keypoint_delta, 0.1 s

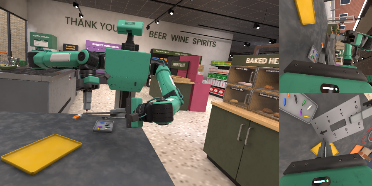R -199 205 657, 13 94 -32, 71 -31 -63, 4. L -81 211 632, -87 25 43, -12 -94 31, 6. Camera 343, 2 18 98, 99 -11 0

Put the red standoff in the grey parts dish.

R500499501498496489502503511 L500500500502505499501494503
